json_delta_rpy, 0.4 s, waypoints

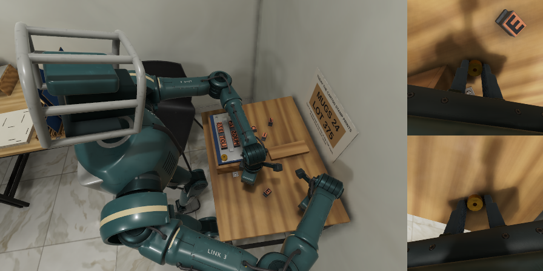R 548 -223 15, 0 0 -100, 88 48 0, 32. L 387 -70 19, 0 0 -100, -61 -79 0, 23. Base. Camera 246 -364 856, 0 55 -84, 97 -22 -14

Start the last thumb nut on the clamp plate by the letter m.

{"right": {"position": {"x": -0.2, "y": -0.3, "z": 0.2}, "rotation": {"roll": -0.1, "pitch": -0.2, "yaw": -0.2}, "grip": 0.15}, "left": {"position": {"x": -1.0, "y": 3.4, "z": 77.8}, "rotation": {"roll": -0.1, "pitch": -0.1, "yaw": 0.3}, "grip": 0.12}, "base": {"forward": -0.3, "left": -0.1, "turn_left": 0.0}}
